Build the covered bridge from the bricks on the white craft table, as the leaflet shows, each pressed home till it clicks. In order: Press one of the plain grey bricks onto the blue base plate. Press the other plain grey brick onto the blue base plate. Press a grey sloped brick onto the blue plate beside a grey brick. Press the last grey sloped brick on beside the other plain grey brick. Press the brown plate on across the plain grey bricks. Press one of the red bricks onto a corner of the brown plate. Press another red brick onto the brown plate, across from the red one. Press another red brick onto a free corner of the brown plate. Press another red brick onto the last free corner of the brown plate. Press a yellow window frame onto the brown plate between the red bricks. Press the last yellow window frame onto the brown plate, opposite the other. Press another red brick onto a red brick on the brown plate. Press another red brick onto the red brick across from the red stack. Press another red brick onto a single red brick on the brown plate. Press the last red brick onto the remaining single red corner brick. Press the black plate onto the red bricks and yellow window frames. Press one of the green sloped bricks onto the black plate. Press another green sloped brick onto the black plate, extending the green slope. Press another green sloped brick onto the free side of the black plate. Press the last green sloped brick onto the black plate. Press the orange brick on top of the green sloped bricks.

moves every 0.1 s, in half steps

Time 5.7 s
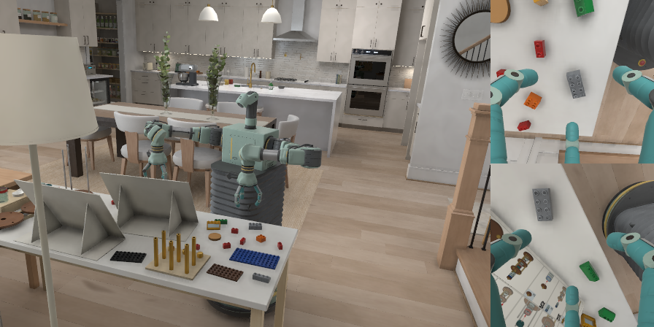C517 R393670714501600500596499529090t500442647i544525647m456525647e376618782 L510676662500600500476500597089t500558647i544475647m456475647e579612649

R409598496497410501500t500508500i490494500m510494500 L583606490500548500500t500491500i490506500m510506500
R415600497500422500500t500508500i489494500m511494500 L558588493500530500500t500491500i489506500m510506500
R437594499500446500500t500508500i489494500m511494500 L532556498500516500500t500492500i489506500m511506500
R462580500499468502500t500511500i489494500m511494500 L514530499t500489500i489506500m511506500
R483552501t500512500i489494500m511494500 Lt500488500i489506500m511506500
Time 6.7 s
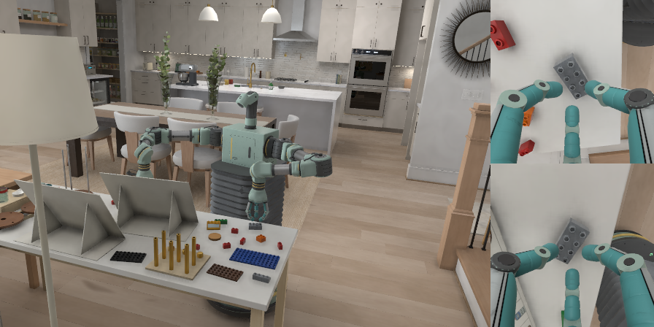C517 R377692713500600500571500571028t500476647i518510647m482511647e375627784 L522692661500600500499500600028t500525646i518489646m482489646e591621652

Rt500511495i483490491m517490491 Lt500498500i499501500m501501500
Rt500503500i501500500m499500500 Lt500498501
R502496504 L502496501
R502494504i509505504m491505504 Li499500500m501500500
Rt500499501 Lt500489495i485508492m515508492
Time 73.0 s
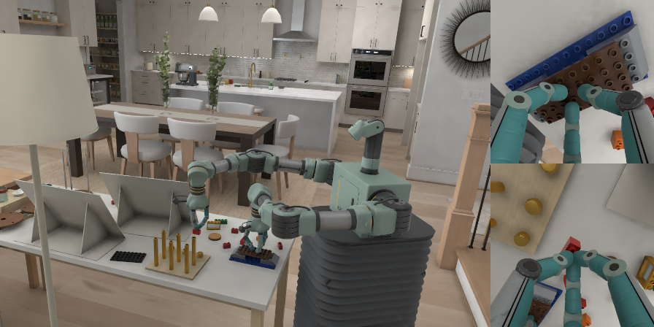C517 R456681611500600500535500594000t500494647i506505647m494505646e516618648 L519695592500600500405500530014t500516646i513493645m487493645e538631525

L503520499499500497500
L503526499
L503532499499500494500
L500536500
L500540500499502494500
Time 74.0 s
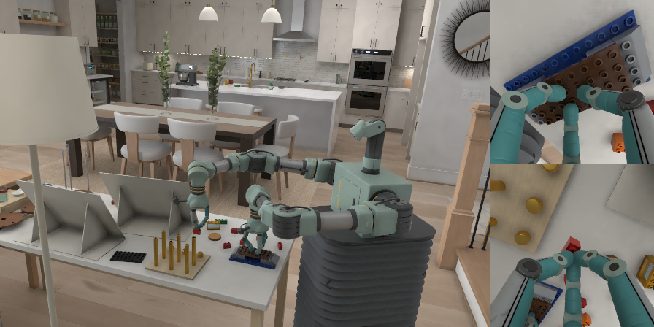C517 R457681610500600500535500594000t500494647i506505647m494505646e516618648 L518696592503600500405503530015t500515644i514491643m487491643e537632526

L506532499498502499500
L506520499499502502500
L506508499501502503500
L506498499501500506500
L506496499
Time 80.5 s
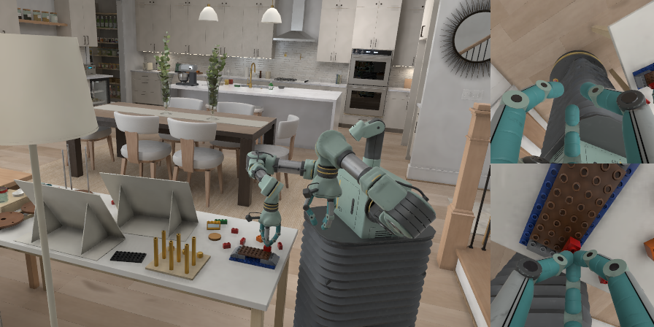C517 R531690596500600500531500595000t500494647i506505647m494505646e519625665 L560622507500600500405500530024t500519647i518490647m482490647e600589455

R503498502
R504496500
R506496501
hold
R503498502
R502500501
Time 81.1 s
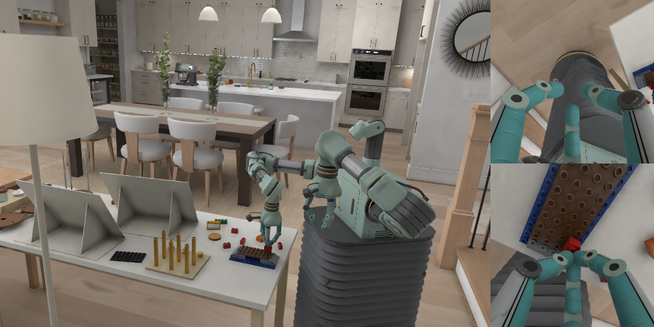C517 R531689596500600500531500595000t500494647i506505647m494505646e519625664 L560622507500600500405500530024t500519647i518490647m482490647e600590455

hold
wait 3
R502496501
hold
R502496501500502500500
R502498501
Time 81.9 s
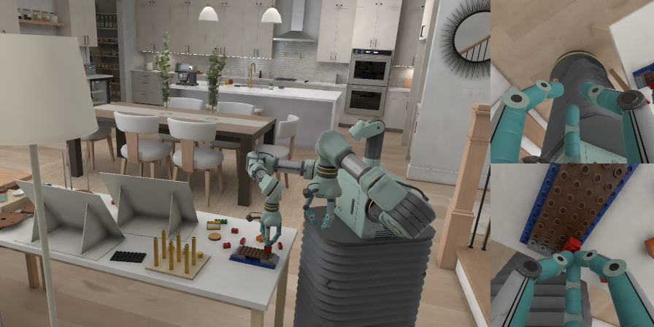C517 R531690596500600500531500595000t500494647i506505647m494505646e519625664 L560622507500600500405500530024t500519647i518490647m482490647e600590455

R502502501
R501508503
R501512503
R501516503
R502516501
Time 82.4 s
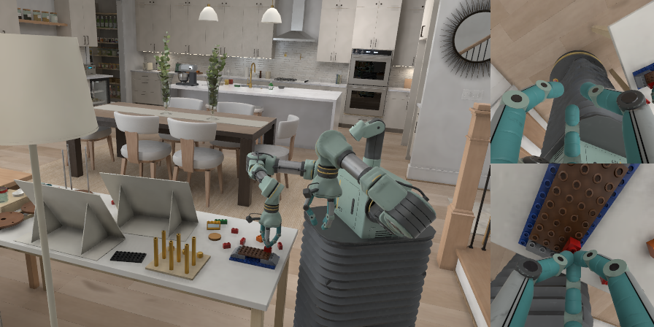C517 R531691596500600500532500595000t500494647i506505647m494505646e519625664 L560622507500600500405500530024t500519647i518490647m482490647e600589455

R502512501
Ri490492493
R502508504
R502504504
R502502504
R502498504
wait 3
R502498501t500507496i492493494m508494495
R502496501t500500498i498497497m501497497
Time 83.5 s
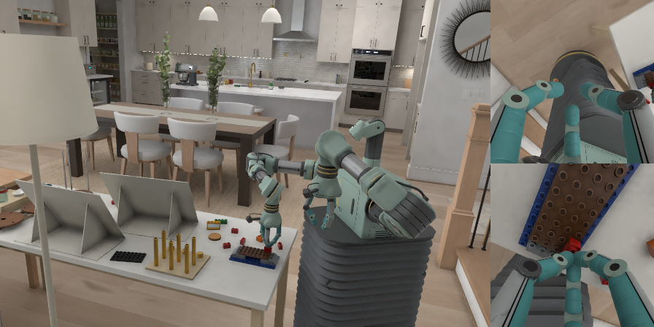C517 R531691596500600500532500595000t500494647i506505647m494505646e519626664 L560622507500600500405500530024t500519647i518490647m482490647e600589455

Rt500492500i506502500m494502500
R501492503t500490500i508503500m491503500
R498480508i507504501m493504501
R490466520
R472464549501498498500
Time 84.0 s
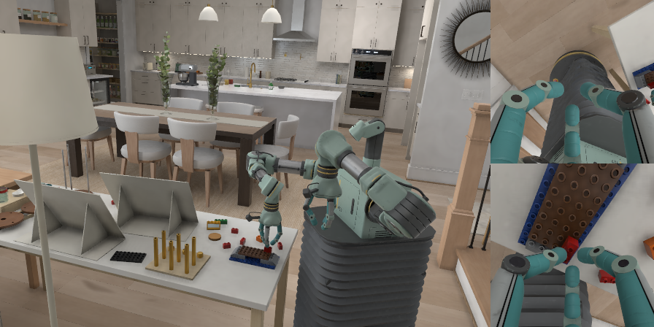C517 R531689596500600500532500595016t500484646i514508647m486508646e519624665 L560622507500600500405500530024t500519647i518490647m482490647e600589455

R451470580501496498500
R432480611501494498500
R422490631500494500500
R416496641500492500500
R414500644500492500500
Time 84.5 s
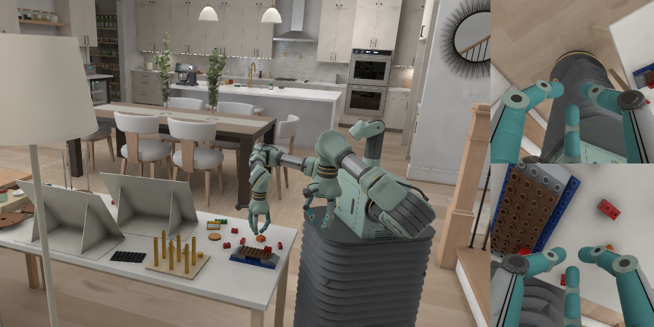C517 R518685616501600500528500596017t500483646i514509647m486509646e528620685 L560622507500600500405500530024t500519647i518490647m482490647e600590455

R413502646500492500500
R414504644502492501500
R420506634501492503500
R428512620
R446524591
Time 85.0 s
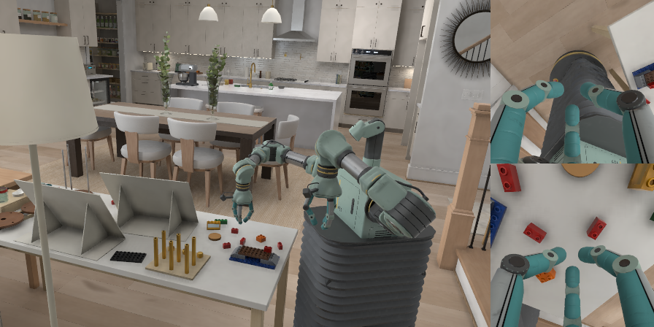C517 R502687642500600500523500597017t500483646i514509647m486509646e539619701 L560622507500600500405500530024t500519647i518490647m482490647e600590455

R466532563
R482528533
R493516515
hold
R502500501
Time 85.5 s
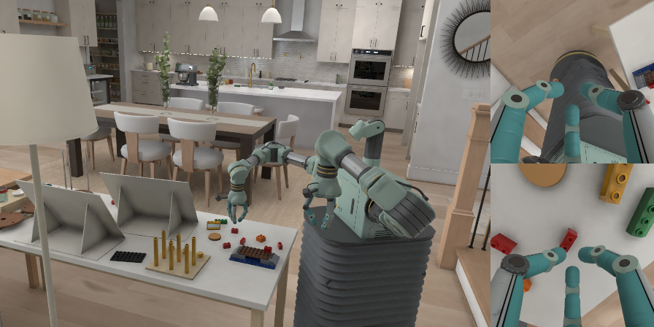C517 R497691650500600500523500597017t500483646i514509647m486509646e542622704 L560622507500600500405500530024t500519647i518490647m482490647e600590455

hold
hold
hold
hold
R502498497
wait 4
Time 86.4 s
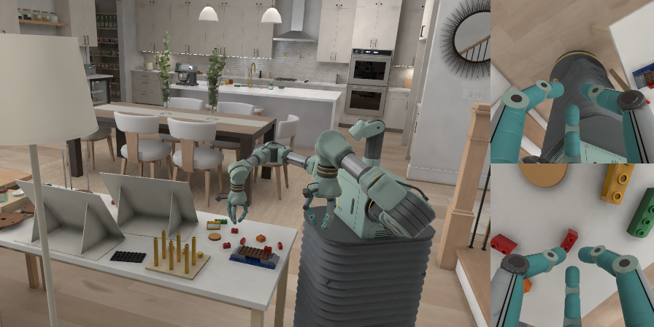C517 R497691650500600500523500597017t500483646i514509647m486509646e541622704 L560622507500600500405500530024t500519647i518490647m482490647e600589455

R502514501500498500500
R502530501
R502540501498498499500
R502538501
R500526500
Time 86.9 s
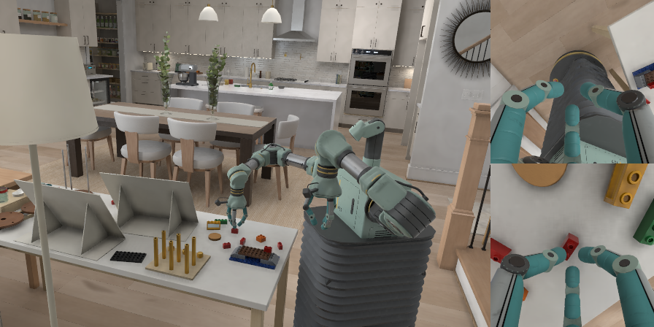C517 R497697650500600500522500598017t500483646i514509647m486509646e541624704 L560622507500600500405500530024t500519647i518490647m482490647e600590455

R502512501500500500500
hold
hold
R503500499t500504500i496498500m503498500
Ri496497500
R501500498t500504500i495497500m504498500
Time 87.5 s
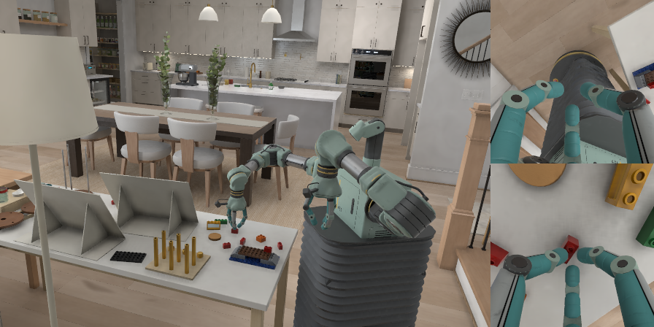C517 R497699650500600500522500598014t500485646i513508647m487508646e541625704 L560622507500600500405500530024t500519647i518490647m482490647e600590455

Rt500504500i495497499m504498500
Rt500504500i495497499m504498500
Rt500504500i495497500m504497500
Rt500504500m504497500
Rt500505500i501500500m504497500
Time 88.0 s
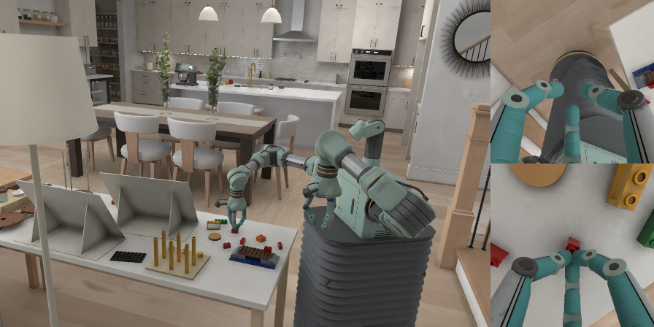C517 R497699650500600500522500598001t500491647i507504647m492505647e541625703 L560622507500600500405500530024t500519647i518490647m482490647e600589455

Rt500501500i498498499m502499499
R502496501t500504497i493496496m506497496
R504476498t500507495i489493493m509494493
R507454488t500510495i486492492m512492492
R520432460
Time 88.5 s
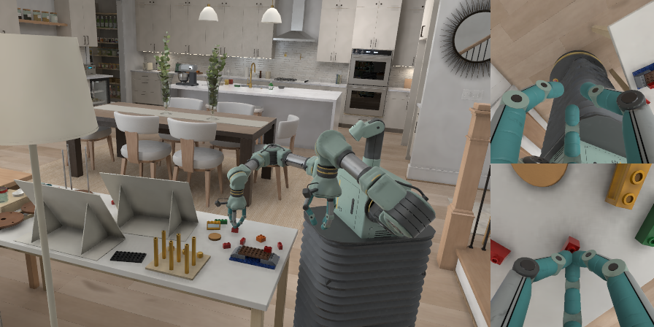C517 R497697650500600500522500598000t500492646i505504646m493504646e541624703 L560622507500600500405500530024t500519647i518490647m482490647e600590455

R534420429502502501500t500507497i491494495m509495495
R549420397502504501500
R559424377502506501500
R567434365500506500500
R571446358500508500500
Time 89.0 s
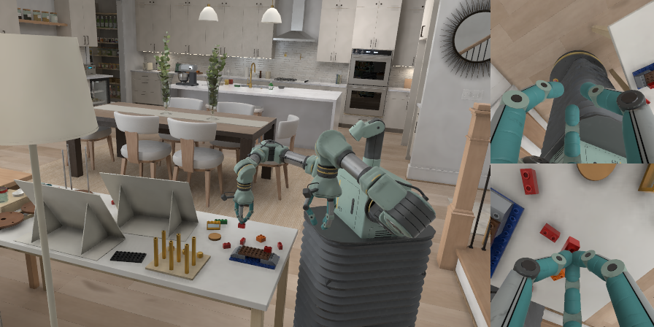C517 R505682631500600501524499597000t500492647i505504647m493504646e534618695 L560622507500600500405500530024t500519647i518490647m482490647e600589455

R571462354500508500500
R572480352500508500500
R572498352498506499500
R573514355498506499500
R568526363498506499500
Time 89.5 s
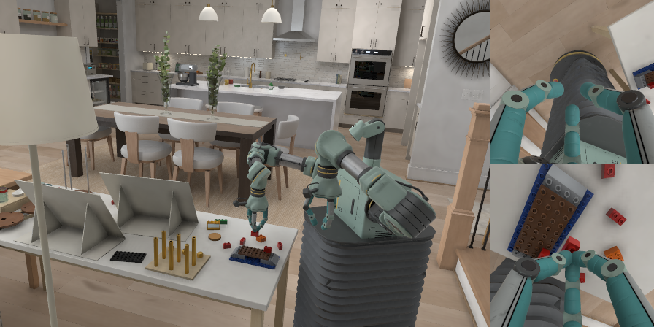C517 R519679603500600501529499596000t500492647i505504647m493504646e522617673 L560622507500600500405500530024t500519647i518490647m482490647e600589455

R561532378
R548538407
R532538440
R517532468500502500500
hold
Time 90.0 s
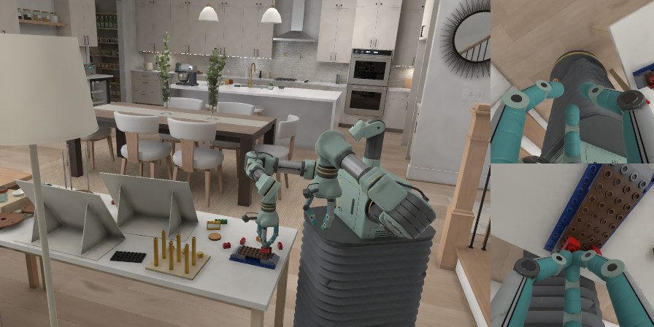C517 R527686585500600501531499595000t500492647i505504647m493504646e517622654 L560622506500600500405500530024t500519647i518490647m482490647e600589455

R504510498
hold
hold
R502498501
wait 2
R500504500497502501500
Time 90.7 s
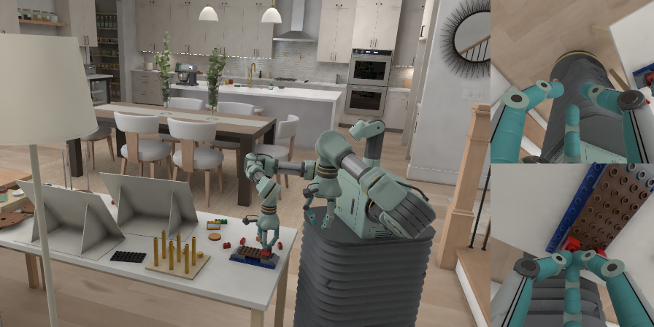C517 R528687585500600501531499595000t500492647i505504647m493504646e516623653 L560622507500600500405500530024t500519647i518490647m482490647e600589455

R498508499
R500512500
R501510503
hold
hold
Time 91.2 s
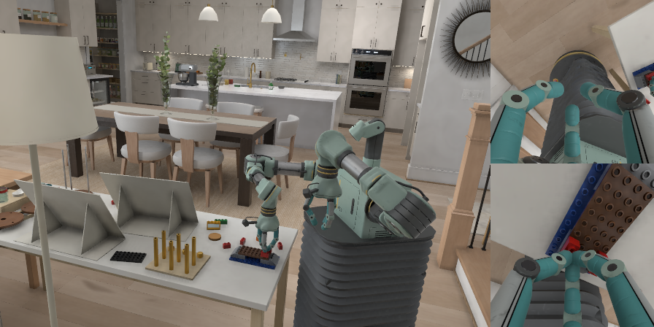C517 R527690584500600500532500595000t500492647i505504647m493504646e516625653 L560622506500600500405500530024t500519647i518490647m482490647e600590455

R502500501
hold
hold
hold
hold
R502498504
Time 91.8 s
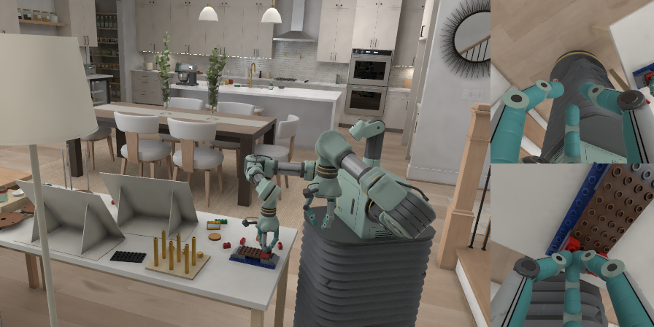C517 R527690584500600500532500595000t500492647i505504647m493504646e516625653 L560622507500600500405500530024t500519647i518490647m482490647e600589455

hold
hold
hold
R501504503
R501512503
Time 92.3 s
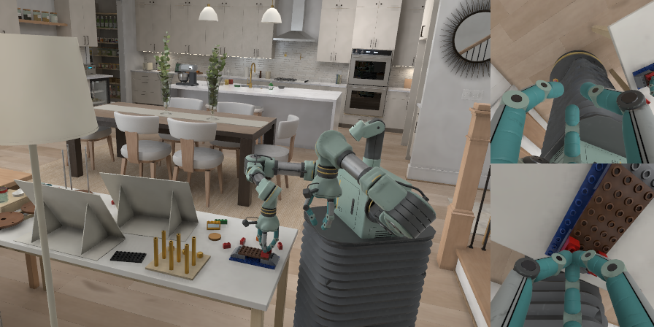C517 R528690584500600500532500595000t500492647i505504647m493504647e516625654 L560622506500600500405500530024t500519647i518490647m482490647e600589455

R501516503
R501516503t500508496i490493494m510494494
R501512503i489493493m511493494
Rt500509495i488492492m512493493
R501508503 L501498503
